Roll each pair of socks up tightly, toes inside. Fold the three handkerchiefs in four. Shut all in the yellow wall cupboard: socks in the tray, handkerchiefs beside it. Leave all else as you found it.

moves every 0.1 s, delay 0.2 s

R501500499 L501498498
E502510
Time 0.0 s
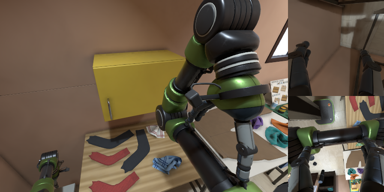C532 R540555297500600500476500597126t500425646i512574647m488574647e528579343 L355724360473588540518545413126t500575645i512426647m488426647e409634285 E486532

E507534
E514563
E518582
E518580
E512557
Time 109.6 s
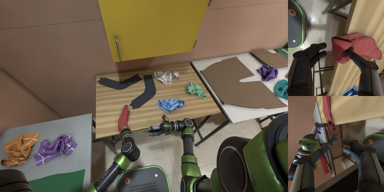C554 R508694321412547492547588505034t500474645i512525647m488525646e550657246 L471707320486592537469461587048t500533645i512468647m488469647e427654221 E491554

L500507499520501507500
L500507499520501507500
L500507500520501507500
L500507500520501507500
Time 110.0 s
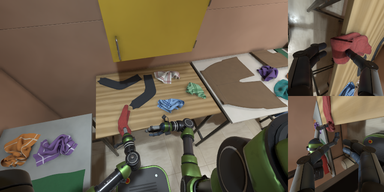C554 R508694321412547492547588505034t500474645i512525647m488525646e550657246 L471709321480580557474440576047t500533645i512468647m488469647e423654222 E491554

L500506500518501506500t500500501
hold
L500502500506500501500
hold
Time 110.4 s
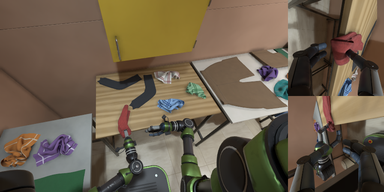C554 R508694321412547492547588505034t500474645i512525647m488525646e550657246 L471711321475564573480423561048t500533645i512468647m488469647e423654225 E491554

hold
L500500499
Lt500497500i500502500m500502500
L500499500500500501500t500496499i500503499m500503499
L499499501501500501500t500497500i500502500m500502500
L499498501t500497499i500502500m500502500
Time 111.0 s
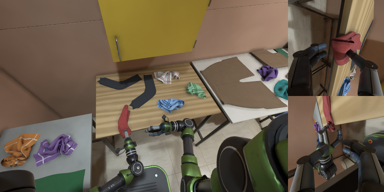C554 R508694321412547492547588505034t500474645i512525647m488525646e550657246 L471711321475561575480421558048t500533646i512468647m488469647e423654226 E491554

L499498501502500500500t500492498i500505499m500505499
L499497501502500501500t500495500i500505500m500504500
L499497502502500501500t500496499i500503499
L499497502502500501500t500500501i500500501m500500501
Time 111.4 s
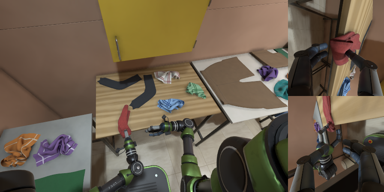C554 R508694321412547492547588505034t500474645i512525647m488525646e550657246 L470711322474560575481420557041t500530645i512471646m488472646e423654226 E491554

L499498502502500501500t500499500i500501500m500501500
L499498501502500501500t500495499i500504500m500504499
L499497501502500500500t500495500i500505500m500505500
L499497501503500500500
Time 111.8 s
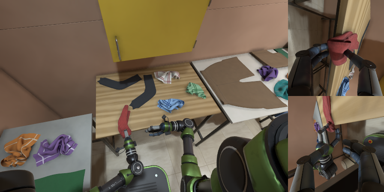C554 R508694321412547492547588505034t500474645i512525647m488525646e550657246 L470710323474558577482419556036t500527645i512474646m488474647e424655226 E491554

L499497502t500497501i500504501m500504501
L499498502502500501500t500496500i500504500m500505500
L500497502502500501500t500495500i500505500m500505500
L500497501502500501500t500495500i500506500m500506500
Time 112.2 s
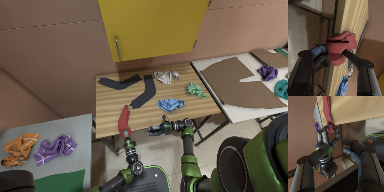C554 R508694321412547492547588505034t500474645i512525647m488525646e550657246 L470709323474556578482417553027t500523645i512479647m488479647e424655226 E491554

Lt500495500i500505500m500505500
L500498499t500495500i500505500m500505500
L500499498501500500500t500497499i500503499m500503499
L500498498t500491497i500507498m500507498
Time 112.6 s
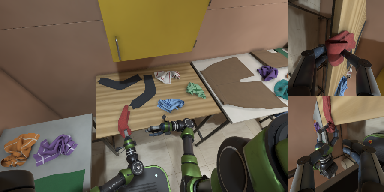C554 R508694321412547492547588505034t500474645i512525647m488525646e550657246 L470708324473554579483416552016t500517645i512485647m488485647e424655226 E491554

Lt500486494i500511496m500511496
L500498498501500501500t500486494i500511496m500511496
Lt500488495i500510496
Lm500509496
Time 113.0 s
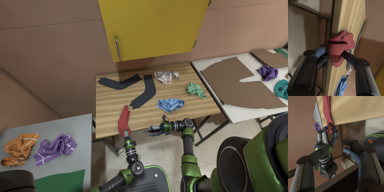C554 R508694321412547492547588505034t500474645i512525647m488525646e550657246 L470708324473554580483416551005t500512644i512490646m488490646e424655226 E491554

L500499499
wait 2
L499497499495500498500
L499495500491501496500
L499493500486501495500
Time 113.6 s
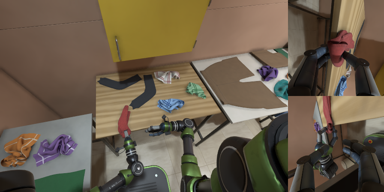C554 R508694321412547492547588505034t500474645i512525647m488525646e550657246 L470707323472553580484415550003t500511644i512491645m488492645e424655226 E491554

L499492500485501494500
L500492500483501494500
L499492500482501494500
L500492501482501494500
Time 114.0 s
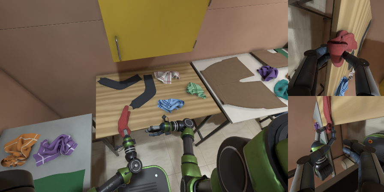C554 R508694321412547492547588505034t500474645i512525647m488525646e550657246 L469706323476564573480423561003t500511644i512491645m488492645e422654223 E491554

L499492501481501493500
L499493501481501493500
L499493502480502493500
L499493502479502494500
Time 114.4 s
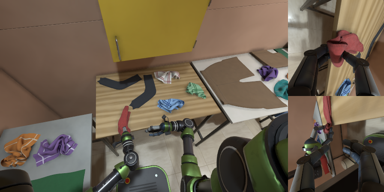C554 R508694321412547492547588505034t500474645i512525647m488525646e550657246 L469704323481580558476439576003t500511644i512490646m488492645e423653220 E491554

L499493503478502494500
L499494503478502494500
L499495504478502494500
L499495505478502493500
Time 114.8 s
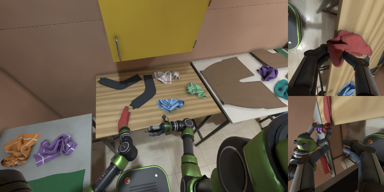C554 R508694321412547492547588505034t500474645i512525647m488525646e550657246 L469703324489592537474461588003t500510644i512490646m488491645e428654219 E491554

L498495505477502493500
L498496504477503493500
L498496505477503494500
L498497505477503494500
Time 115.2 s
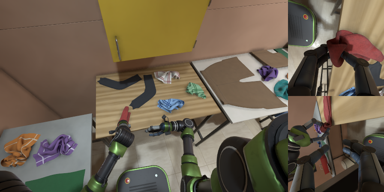C554 R508694321412547492547588505034t500474645i512525647m488525646e550657246 L469701325496599513474487596003t500510643i512490646m488491646e435656225 E491554

L498497505477503494500
L498497505476503494500
L498497505477503495500
L498497506477503496500
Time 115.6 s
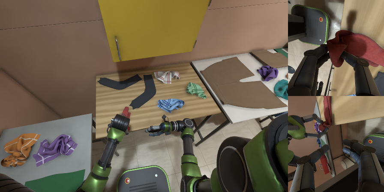C554 R508695321412547492547588505034t500474645i512525647m488525646e550657246 L468701326503599487477514596002t500510643i512490646m488491646e442657236 E491554

L498498506478503496500
L497498507478503496500
L497499507478503496500
L497499507479503496500
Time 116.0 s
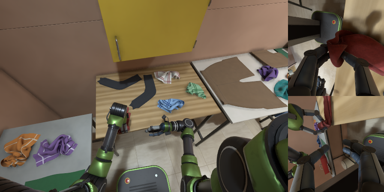C554 R508694321412547492547588505034t500474645i512525647m488525646e550657246 L468700327507592461482540590002t500509643i512490646m488491646e446656251 E491554

L498500506479503496500
L498500506480503496500
L498500506481503496500
L498500507482502497500
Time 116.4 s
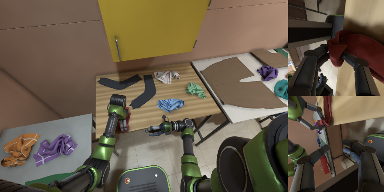C554 R508694321412547492547588505034t500474645i512525647m488525646e550657245 L467700329510579439487561578002t500509643i512490646m488491646e448653265 E491554

L498501507483502497500
L498502507483502498500
L498502506485502498500
L499501504490502499500
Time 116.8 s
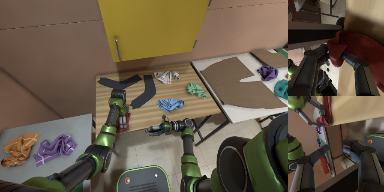C554 R508694321412547492547588505034t500474645i512525647m488525646e550657245 L466700331510563423492577563002t500509643i512490646m488491646e449649277 E491554

L499500502495501499500
hold
hold
hold
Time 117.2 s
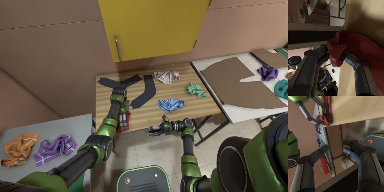C554 R508695320412547492547588505034t500474645i512525647m488525646e550657245 L466700332510552415494586551002t500509643i512490646m488491646e450644286 E491554

hold
L500501499502500500500
L500501499504499501500
L500502500505499501500
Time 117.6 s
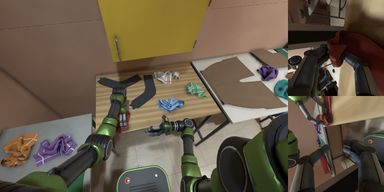C554 R508694320412547492547588505034t500474645i512525647m488525646e550657245 L466700333510552415495586551002t500509643i512490646m488491646e450644286 E491554

L499502500506499501500
L499502500506499501500
L499503500506499501500
L500502501508499501500
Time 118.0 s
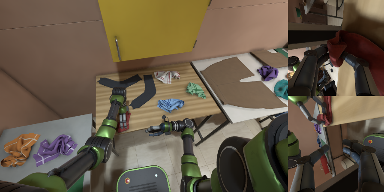C554 R508694320412547492547588505034t500474645i512525647m488525646e550657245 L466701333510557418493582556002t500509643i512490646m488491646e449645284 E491554

L499501503509500501500t500492497i500509496m500508496
L499500504510500501500t500495498i500507497m500506497
L499499505511500502500t500496499i500506498m500505498
L499499505511500502500t500498500i500504498m500503499
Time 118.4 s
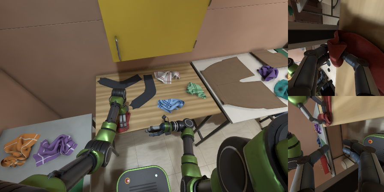C554 R508694320412547492547588505034t500474645i512525647m488525646e550657245 L466702334510564424492577563002t500509643i512490646m488490646e449647280 E491554

L499500504512500502500t500503502i500499500m500498500
L499500504515500502500t500506502i500496500m500495501
L499500504519500502500t500507501i500494500m500494500
L500499503523500503500t500507501i500494500m500494500
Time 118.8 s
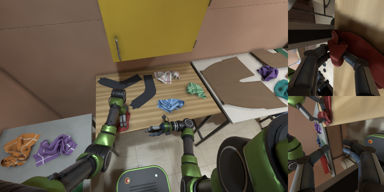C554 R508694320412547492547588505034t500474645i512525647m488525646e550657245 L465702336509573433490568573006t500512644i512488646m488489646e449649276 E491554

L499499503524500503500
L499499502524500503500
L499499503524500503500
L500499502523500503500
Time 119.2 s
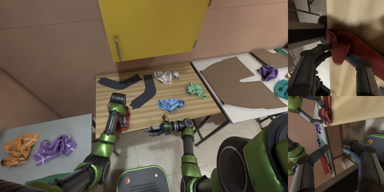C554 R508694320412547492547588505034t500474645i512525647m488525646e550657245 L465702338506588453488547587019t500519646i512482646m488483646e448653266 E491554

L500498500522500503500t500502500i500498500m500498500
L500498499522500503500
L500497498522500503500
L500498498521500503500
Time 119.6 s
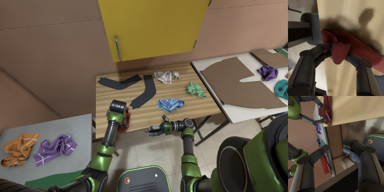C554 R508694321412547492547588505034t500474645i512525647m488525646e550657246 L465702340503597477487523597022t500520646i512481647m488481646e446656253 E491554

L500498498521500503500t500502500i500498500m500498500
L500498498521500503500
L500498498520500502500i500499500
L500498498515501502500
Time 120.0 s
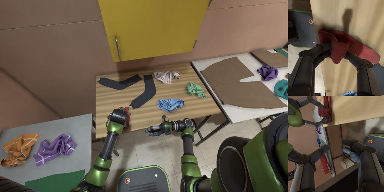C554 R508694321412547492547588505034t500474645i512525647m488525646e550657246 L465702340500600501487499599026t500522646i512479647m488479646e444657241 E491554

L500499499
hold
hold
hold
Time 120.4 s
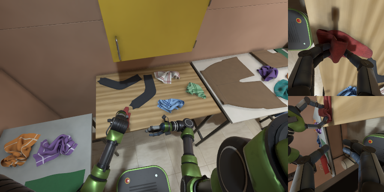C554 R508694321412547492547588505034t500474645i512525647m488525646e550657246 L465701340498598517488483598028t500523646i512478647m488478646e441657232 E491554

hold
L499499499497500499500t500497499i500502500m500501500
L499498499495500499500t500493498i500505499m500505499
L499497501493500498500t500489497i500508498m500508498
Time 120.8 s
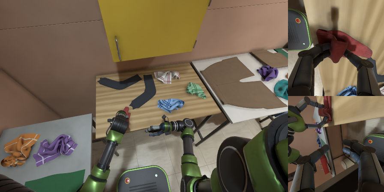C554 R508694321412547492547588505034t500474645i512525647m488525646e550657246 L465701340497598517488482598027t500523646i512478647m488478646e440657232 E491554

L500497501492499499500t500490497i500508498m500508498
L499497501492499499500t500492497i500507498m500507498
L499496500492500499500t500494499i500505499m500505499
L499497500494500499500t500496499i500505499m500504499
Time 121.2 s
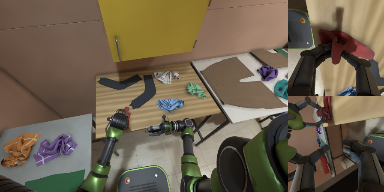C554 R508695321412547492547588505034t500474645i512525647m488525646e550657246 L465701341499600509487490599010t500513643i512486645m488485645e442657235 E491554

L499497500496500499500t500496499m500504499
L500498500497500499500t500496499i500505499m500505499
hold
L500499499498500500500t500495499
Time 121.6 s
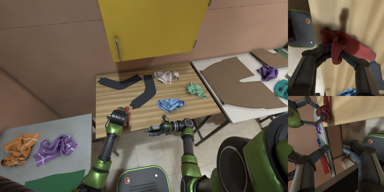C554 R508694321412547492547588505034t500474645i512525647m488525646e550657246 L464700341500600503487497599006t500511643i512487645m488487645e443657239 E491554

L500499499498500500500i500506498
Lm500505499
Lt500494498
Li500506498m500506498
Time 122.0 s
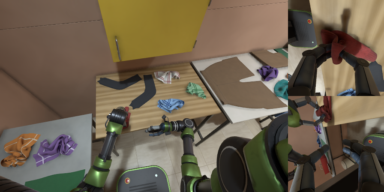C554 R508694321412547492547588505034t500474645i512525647m488525646e550657246 L464700341500600500487500599005t500510643i512488646m488488645e443657240 E491554

hold
Li500507498
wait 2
L500498499496500499500m500506498
L500497498491500499500
L500497497487500498500
L500497496485500498500
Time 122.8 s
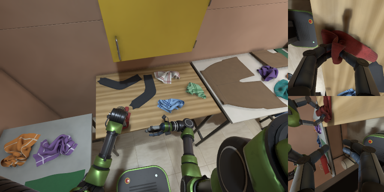C554 R508694321412547492547588505034t500474645i512525647m488525646e550657246 L465700341501600498487502599005t500510643i512488646m488488646e444657241 E491554

L500497496484500498500
L500497495483500498500
L500498495483500498500t500494498
L500498494482500497500
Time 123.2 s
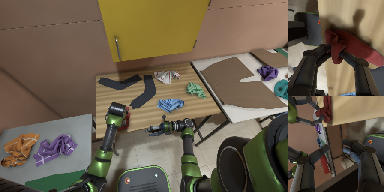C554 R508695321412547492547588505034t500474645i512525647m488525646e550657246 L465699339503598481487519597005t500510643i512488646m488488646e445657249 E491554

L500499494481500497500
L500499494481500497500t500494498
L500500494481500498500m500507498
L501500494481500497500
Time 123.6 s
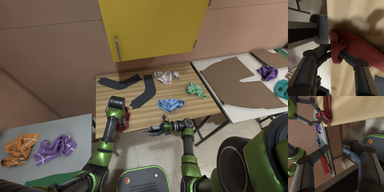C554 R508694321412547492547588505034t500474645i512525647m488525646e550657246 L465699337506592461488539591005t500509643i512488646m488488646e447655258 E491554

L501500493481500497500i500508497
L500500493481500497500m500507497
L500500493482500498500t500494498
L500501493482500498500
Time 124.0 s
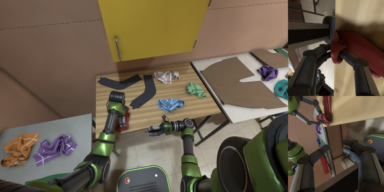C554 R508694321412547492547588505034t500474645i512525647m488525646e550657245 L465699334508581442489558581004t500509643i512488646m488488646e448653267 E491554

L501501493483500498500
L501502493484500498500
L501503493485500498500
L501503494487500498500
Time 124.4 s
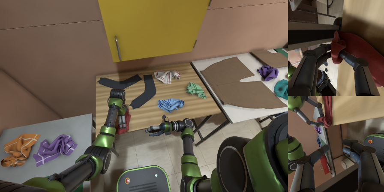C554 R508694321412547492547588505034t500474645i512525647m488525646e550657245 L465699332510567427491574567004t500509643i512488646m488488646e448650274 E491554

L500502496491500498500
hold
hold
hold
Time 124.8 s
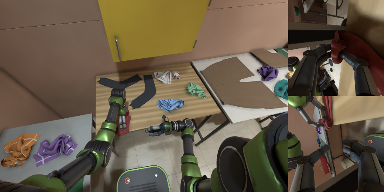C554 R508694320412547492547588505034t500474645i512525647m488525646e550657245 L466700330511556418493583556004t500509643i512488646m488488646e449647280 E491554

hold
L500501500501500501500
L499503501502499501500
L499505501503499501500
L499505502504499501500
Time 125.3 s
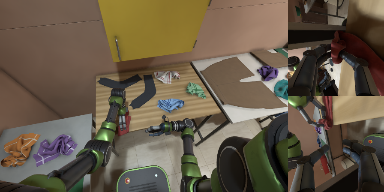C554 R508694320412547492547588505034t500474645i512525647m488525646e550657245 L466700330511556418493583556004t500509643i512488646m488488646e449647281 E491554

L499503502506499501500
L500501502509500501500
L500500501511500502500t500496499i500506498m500505498
L500500501512500502500t500502501i500501500m500501500
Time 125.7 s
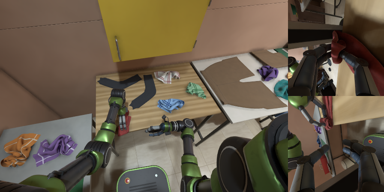C554 R508694320412547492547588505034t500474645i512525647m488525646e550657245 L465701331512560421491580560004t500509643i512488646m488488646e449648280 E491554

L499500501512500502500t500505501i500498500m500498500
L499500501512500502500t500507501i500496500m500496500
L499499502516500502500t500507501m500496500
L500499502519500503500t500506501i500496500m500495500
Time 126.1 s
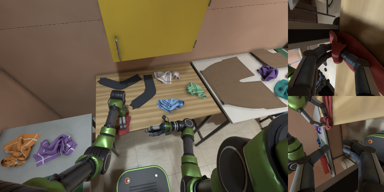C554 R508694320412547492547588505034t500474645i512525647m488525646e550657245 L465702332510571430489571570009t500513645i512487647m488487647e448650274 E491554

L500499501522500503500t500503500i500498500m500497500
L500499501523500504500t500502500i500497500m500497500
L499500501524500504500
L499499501524500504500
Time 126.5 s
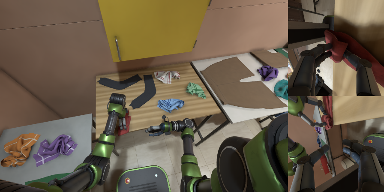C554 R508694320412547492547588505034t500474645i512525647m488525646e550657245 L465702333508584447487554583020t500519645i512483647m488482646e448653265 E491554

L499499499524500503500
L500497498524500503500
L500496496524500504500
L500496496525500504500t500502500i500498500m500498500
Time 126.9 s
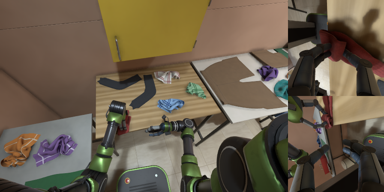C554 R508694321412547492547588505034t500474645i512525647m488525646e550657246 L465702335504596472486529595022t500520645i512481647m488481647e446656252 E491554

L500496496525500504500
L500496496524501504500i500499500m500499500
L501496496524501504500
L501497497524500503500
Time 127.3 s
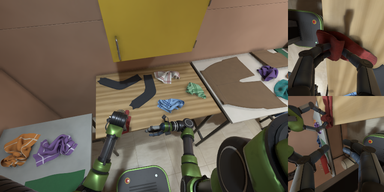C554 R508694321412547492547588505034t500474645i512525647m488525646e550657246 L465701335500600499485501599025t500521645i512479647m488479647e442657238 E491554

L500497497524500503500
L500497496523500503500
L501498496517501502500
hold
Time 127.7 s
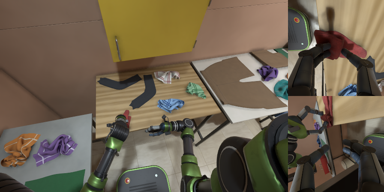C554 R508695321412547492547588505034t500474645i512525647m488525646e550657246 L465700335496596526485474595026t500522645i512479647m488479647e437656225 E491554

hold
L500500500
hold
hold
